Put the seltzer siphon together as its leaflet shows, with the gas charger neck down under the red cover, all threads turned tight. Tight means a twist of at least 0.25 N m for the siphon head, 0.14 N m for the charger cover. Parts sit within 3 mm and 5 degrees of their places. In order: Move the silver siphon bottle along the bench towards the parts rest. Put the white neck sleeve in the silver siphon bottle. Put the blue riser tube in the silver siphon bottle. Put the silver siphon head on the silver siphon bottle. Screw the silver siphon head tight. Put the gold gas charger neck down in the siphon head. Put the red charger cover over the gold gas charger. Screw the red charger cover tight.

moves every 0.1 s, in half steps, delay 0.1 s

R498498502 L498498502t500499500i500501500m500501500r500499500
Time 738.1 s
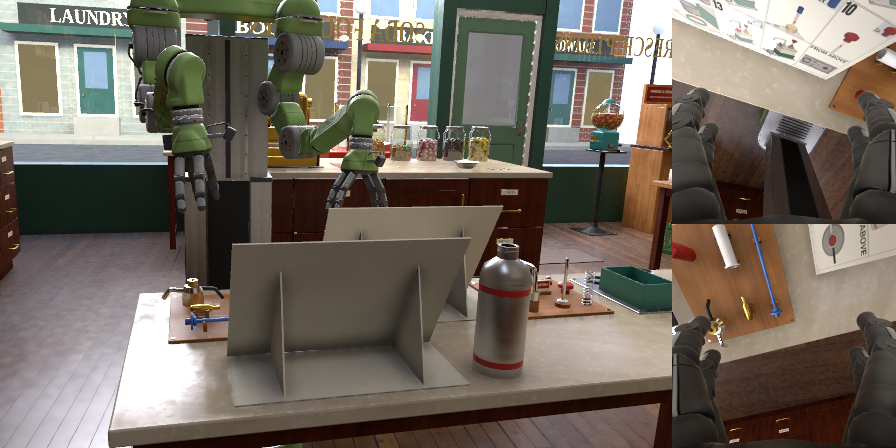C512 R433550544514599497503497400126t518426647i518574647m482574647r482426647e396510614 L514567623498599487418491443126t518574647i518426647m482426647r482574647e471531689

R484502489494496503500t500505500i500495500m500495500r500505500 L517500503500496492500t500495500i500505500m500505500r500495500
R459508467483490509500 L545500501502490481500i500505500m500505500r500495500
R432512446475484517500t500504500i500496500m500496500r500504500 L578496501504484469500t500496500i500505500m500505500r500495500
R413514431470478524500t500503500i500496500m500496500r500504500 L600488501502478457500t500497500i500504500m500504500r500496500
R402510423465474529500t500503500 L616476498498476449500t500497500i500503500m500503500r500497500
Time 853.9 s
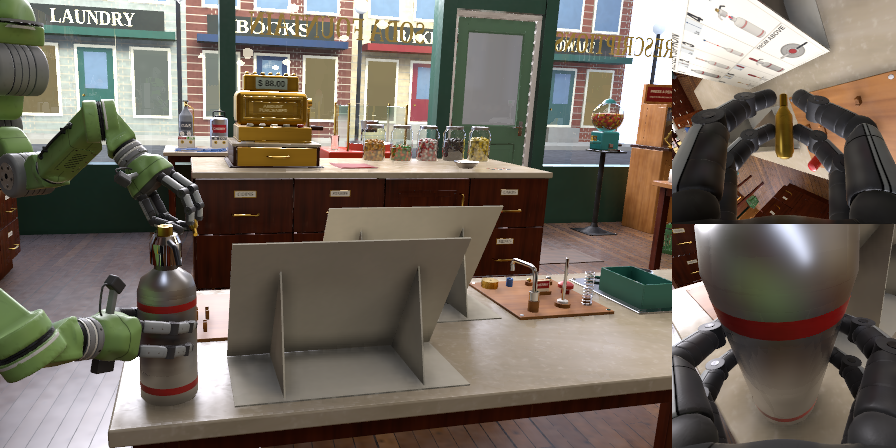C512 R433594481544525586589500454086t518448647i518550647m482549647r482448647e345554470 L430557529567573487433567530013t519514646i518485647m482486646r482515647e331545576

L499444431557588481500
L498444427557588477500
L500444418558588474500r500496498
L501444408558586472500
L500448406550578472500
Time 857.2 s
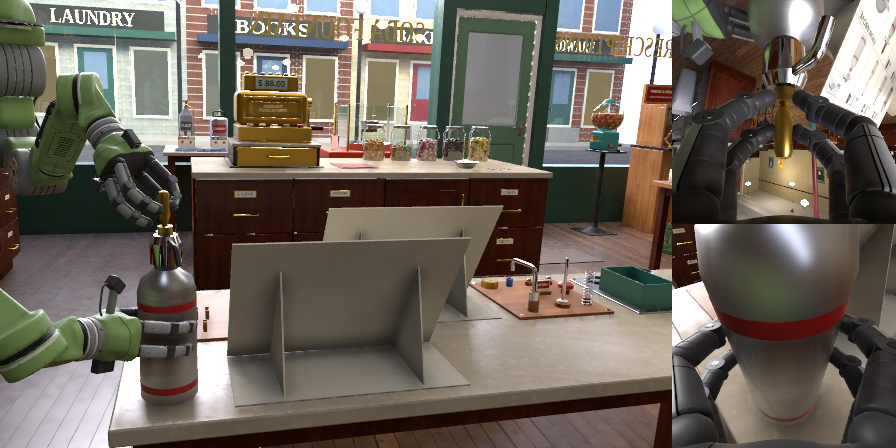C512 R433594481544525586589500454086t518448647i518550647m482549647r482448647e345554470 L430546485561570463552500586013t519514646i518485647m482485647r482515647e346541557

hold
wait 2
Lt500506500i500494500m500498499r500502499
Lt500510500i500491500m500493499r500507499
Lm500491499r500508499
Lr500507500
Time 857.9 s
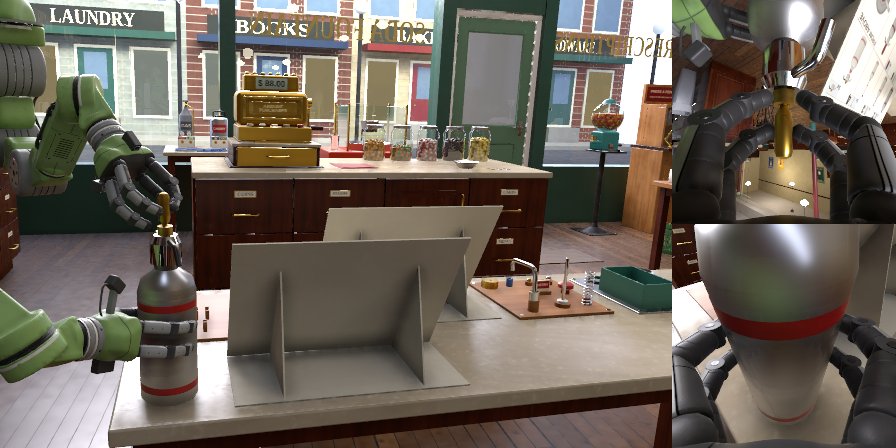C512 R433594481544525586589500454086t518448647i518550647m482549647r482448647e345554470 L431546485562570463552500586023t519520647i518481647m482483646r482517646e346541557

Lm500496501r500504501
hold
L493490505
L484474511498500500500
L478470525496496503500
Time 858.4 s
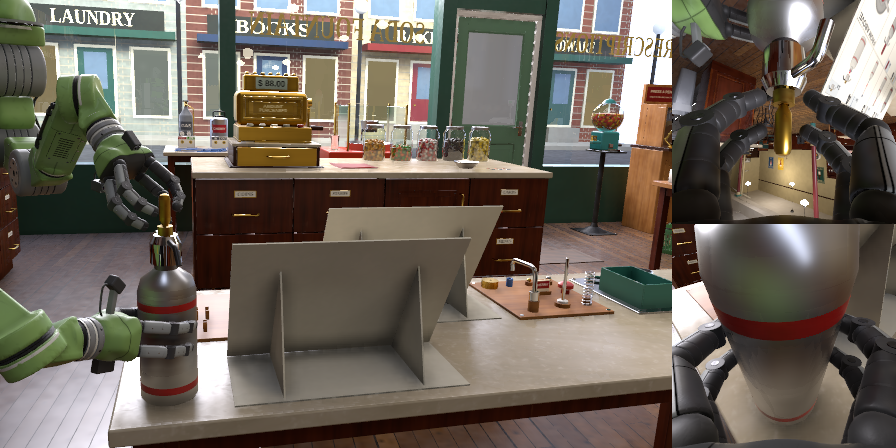C512 R433594481544525586589500454086t518448647i518550647m482549647r482448647e345554470 L430545486562570463552500586032t519524646i518476647m482476646r482524647e346541557

L481482540495492507500
L490502563489482514500
L496520593480470524500
L499534610476458533500
L502540616471448540500
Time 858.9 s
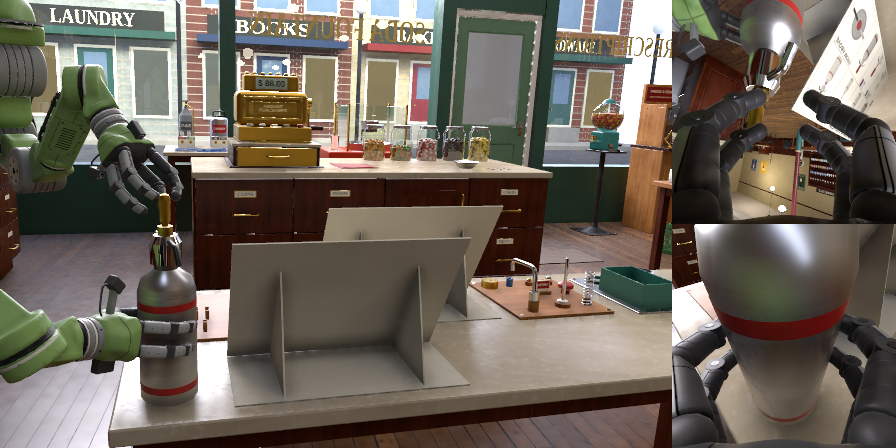C512 R433594481544525586589500454086t518448647i518550647m482549647r482448647e345554470 L427545503558574465535516592032t519524646i518476647m482476646r482524647e340541567

L506544615468438545500
L510546612468430547500
L513548611470422547500
L517548611473416548500
L523546608475412548500
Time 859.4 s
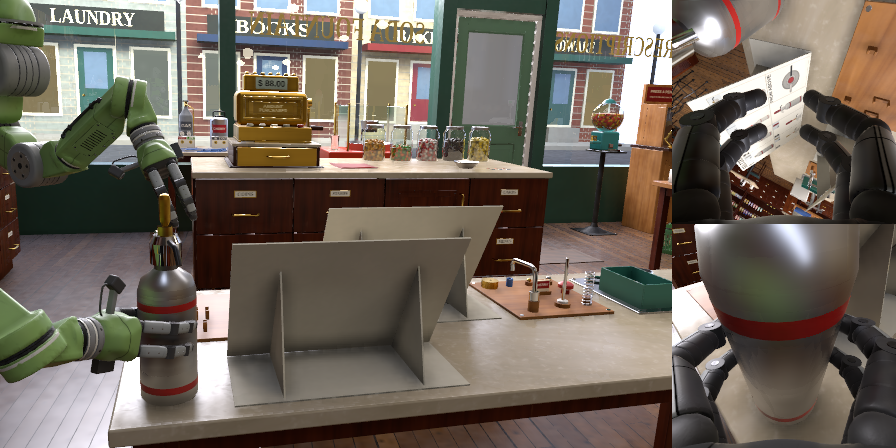C512 R433594481544525586589500454086t518448647i518550647m482549647r482448647e345554470 L429556530545585473472543586032t519524646i518476647m482476646r482524647e338538574

L528544603478410543500
L534544601481408540500
L538546601485406540500
L544546599491406536500
L550544598494408532500
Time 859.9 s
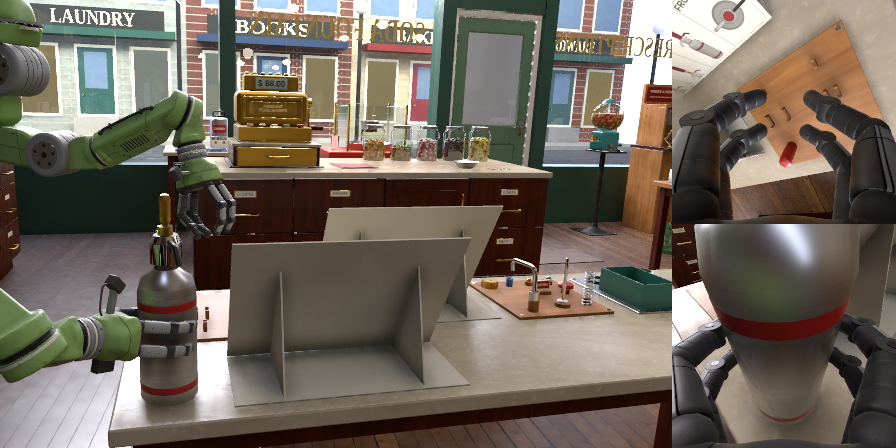C512 R433594481544525586589500454086t518448647i518550647m482549647r482448647e345554470 L437569558525595484406528521032t519524646i518476647m482476646r482524647e348532578

L554546598497410527500
L558546597503416524500
L557546593506424519500
L556546589507434515500
L550546580506448511500
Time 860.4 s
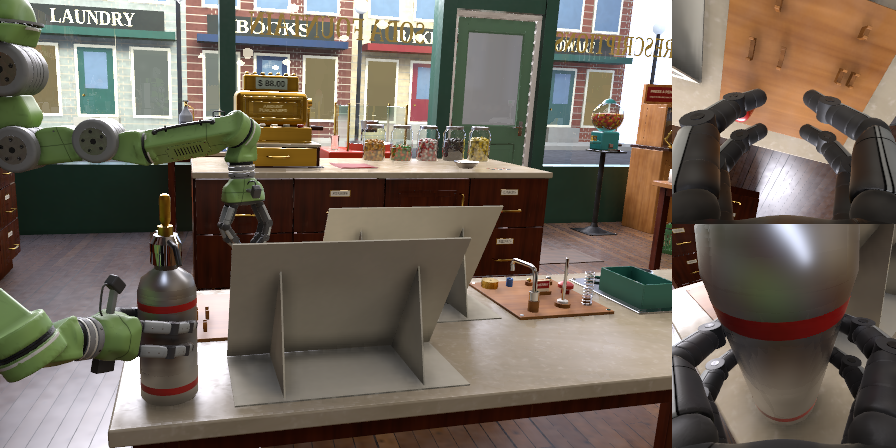C512 R433594481545525586589500454086t518448647i518550647m482549647r482448647e345554470 L451583585506600495416502445032t519524646i518476647m482476647r482524647e371525583

L541544565505462505500
L527540546504478501500
L515538524504490499500
L505528507
L500512500
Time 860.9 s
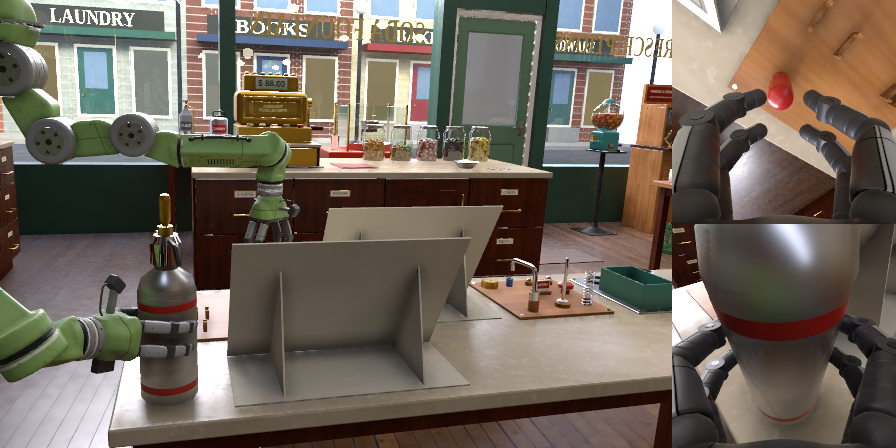C512 R433594481545525586589500454086t518448647i518550647m482549647r482448647e345554470 L461596601499600499438498422032t519524646i518476647m482476647r482524647e386523590

hold
hold
hold
hold
L500500498
hold
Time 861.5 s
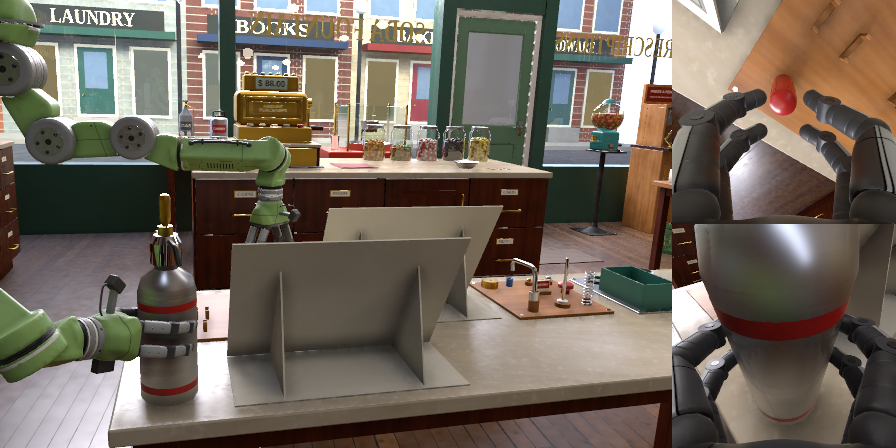C512 R433594481544525586589500454086t518448647i518550647m482549647r482448647e345554470 L461596600500600500438500422032t519524646i518476647m482476647r482524647e385523590

hold
hold
Re502498500 L498518500t500498499i500503499m500503499r500497499e504516499
L500542502t500494499i500509498m500508498r500492498
L498558502t500499500i500502500m500502500r500498500
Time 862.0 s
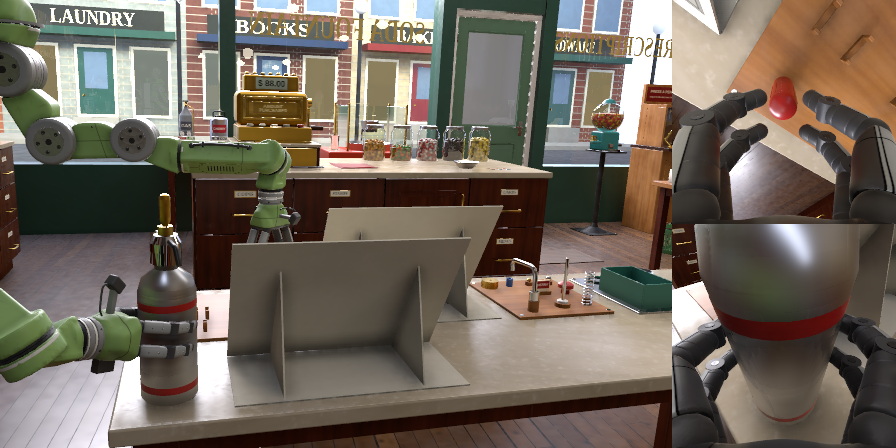C512 R433594481545525586589500454086t518448647i518550647m482549647r482448647e345554470 L461600600500600500438500422029t519523646i518478646m482477646r482522646e386525590

L498560500i500497501m500498501r500502501
L498554500
L498538500
L498518500i500499500
hold
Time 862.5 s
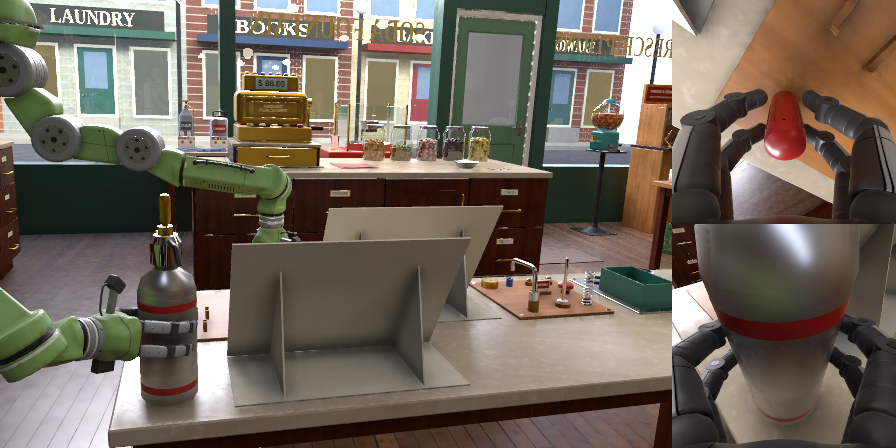C512 R433594481545525586589500454086t518448647i518550647m482549647r482448647e345554470 L462613600499600500438499422029t519523646i518477647m482477647r482522647e388530590

hold
hold
hold
Lt500496500i500506500m500505500r500494500e493522497
Lt500490500i500511500m500511500r500489500e493522497
Lt500498500i500505499m500505499r500495499
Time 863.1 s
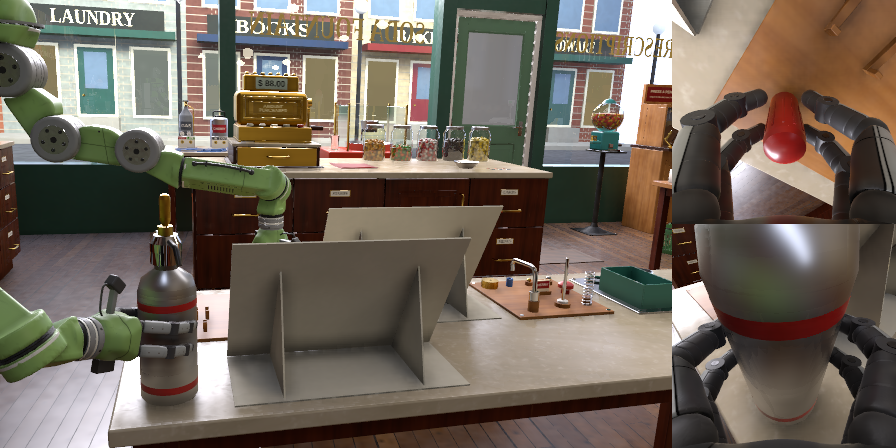C512 R433594481544525586589500454086t518448647i518550647m482549647r482448647e345554470 L462613600500600500438500422027t519522646i518478647m482478647r482522647e387531590

Lt500489496i500517493m500517493r500483493
Lt500497500i500504500m500504500r500496500
Li500496502m500497502r500503502
Lt499496498i500508497m500508497r500490496
Lt499487493i500523488m500523488r500476487
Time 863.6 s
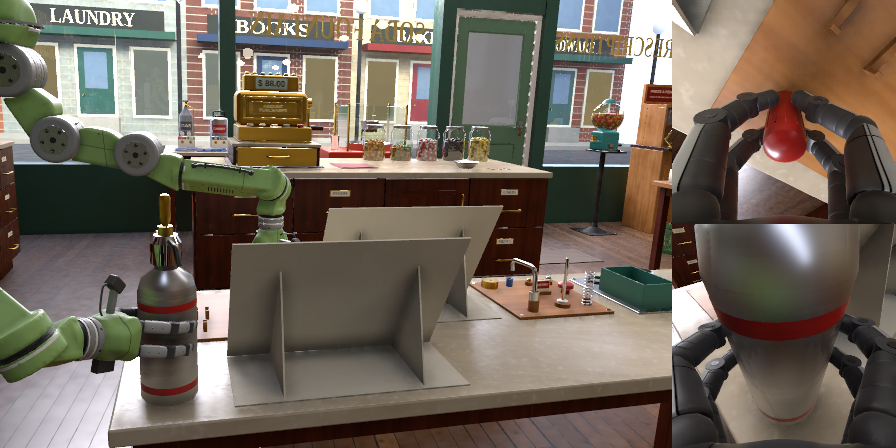C512 R433594481545525586589500454086t518448647i518550647m482549647r482448647e345554470 L462613600500600500438500422011t519513646i518487646m482486646r482514647e387533590

L498486500t500485492i500526485m500526485r500474485
L498464500t500490496i500516492m500516492r500483492
L494444491i500516492e491492494
L490434471t499491496i500517492m500516492r500481491
L486428448t499489494i500520489m500519490r500479489
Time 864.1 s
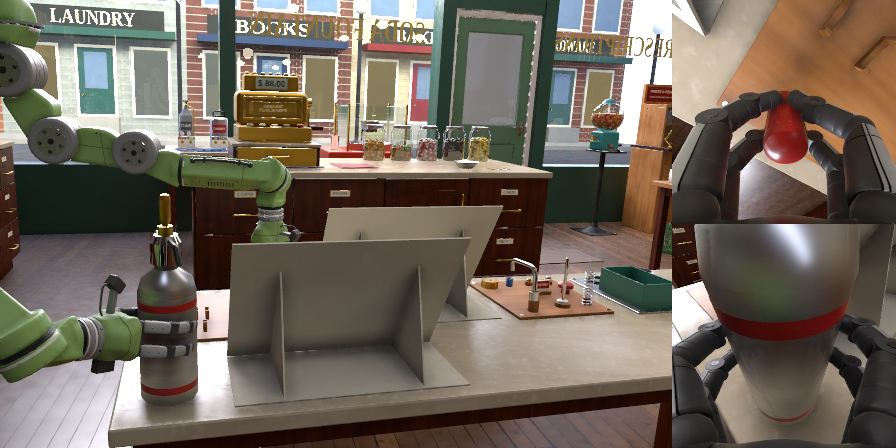C512 R433594481544525586589500454086t518448647i518550647m482549647r482448647e345554470 L461605599500600500438500422003t519510644i518491644m482492644r482510645e384531588

L479424425500502500500t499488493i500522488m500521488r500477487
L474422409t499487493i500523487r500476487
L473424403500504502500
L475426403m500522488
L477428403498504502500r500476486e494470460
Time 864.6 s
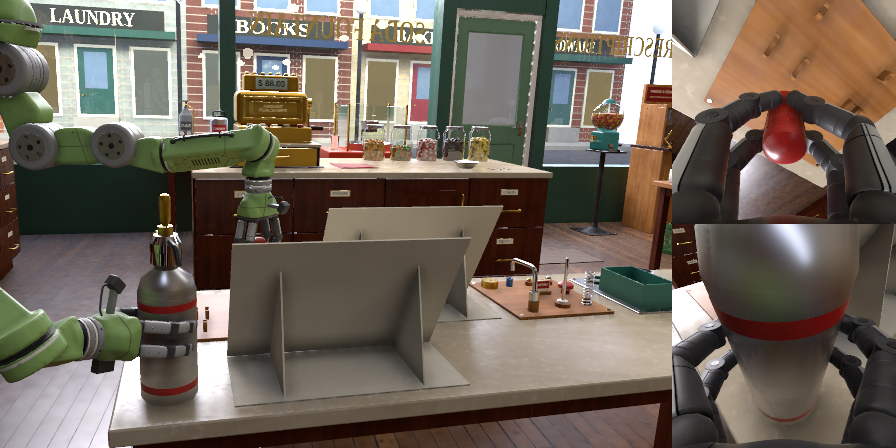C512 R433594481544525586589500454086t518448647i518550647m482549647r482448647e345554470 L457587580501600501436501423002t519509643i518491644m482492644r482510644e378526580

L475430403498504502500e496478460
L475430401498504502500e500474459
Re500506500 L474430399498504502500e500468457
L474430399498504502500e504466456
Re502506500 L472430399500504502500e503460455
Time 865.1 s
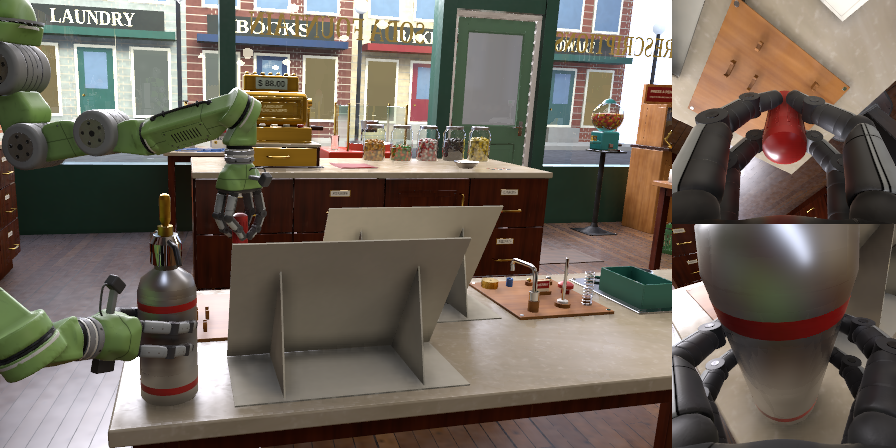C512 R433594481545525586589500454086t518448647i518550647m482549647r482448647e345554470 L451568553501600500433501425002t519509643i518491644m482492644r482510644e375519569

L475430401500506502500e507458454
Rt501523499i499462493m499463493r499543493 L475432401e511462451
Ri499462493m499463493r499543493e502502500 L475432401498504500500e509456451
Ri499461494m499463494r499543494e502504500 L472432399498504500500e509452449
L473432401498504500500
